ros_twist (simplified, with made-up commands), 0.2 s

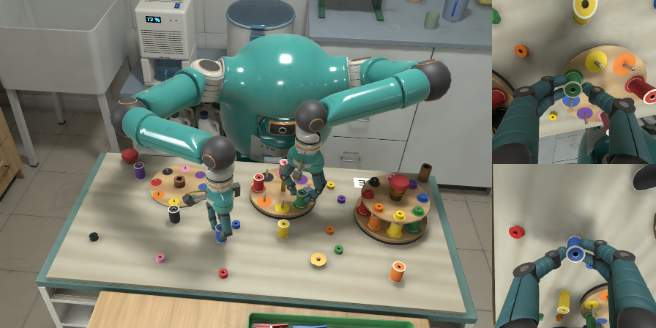R 559 -187 54, 0 0 -100, -95 -31 0, 18, tips 0 -17 145, 12 18 146, -12 17 146. L 457 16 69, 0 -1 -100, -45 -89 0, 22, tips 0 20 146, 12 -18 147, -12 -19 146. Base. Camera 1326 -158 920, -76 3 -65, 3 100 1

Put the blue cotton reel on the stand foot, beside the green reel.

right_twist: {linear: {x: -0.025, y: 0.036, z: 0.052}, angular: {x: 0.00, y: 0.00, z: 0.00}}
right_gripper: {position: 0.003}
right_thumb: {thumb_x: 0.000, thumb_y: 0.000, thumb_z: 0.000}
right_index: {index_x: 0.000, index_y: 0.006, index_z: 0.002}
right_middle: {middle_x: 0.000, middle_y: 0.000, middle_z: 0.000}
left_twist: {linear: {x: 0.000, y: 0.000, z: 0.010}, angular: {x: 0.00, y: 0.00, z: 0.00}}
left_gripper: {position: 0.031}
left_thumb: {thumb_x: 0.000, thumb_y: 0.020, thumb_z: 0.000}
left_index: {index_x: 0.000, index_y: -0.021, index_z: 0.000}
left_middle: {middle_x: 0.000, middle_y: -0.021, middle_z: 0.000}
cmd_vel: {linear: {x: 0.000, y: 0.000}, angular: {z: 0.00}}
